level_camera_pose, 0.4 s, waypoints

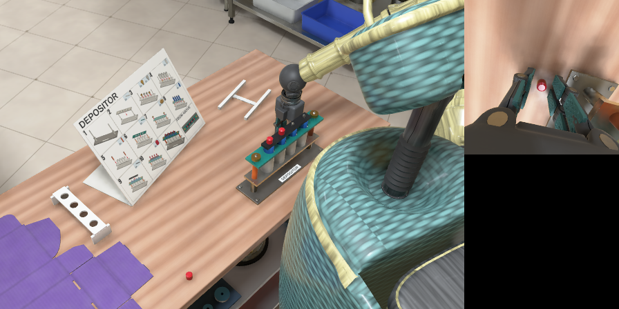R 202 1085 1150, 0 100 1, 71 0 -70, 36. Base. Camera 1106, 1 72 69, 100 -2 0
R550771537500600501571500430036 B500500500

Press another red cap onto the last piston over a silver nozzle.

R551771537500600501571501429000
